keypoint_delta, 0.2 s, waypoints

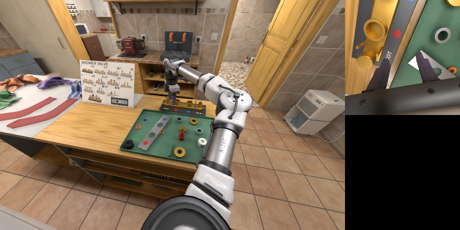R -3 413 596, 1 100 2, 39 1 -92, 49. Base. Camera 1381, 0 67 74, 100 0 0

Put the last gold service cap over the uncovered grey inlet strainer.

R520510451480501485520499511 B500500500
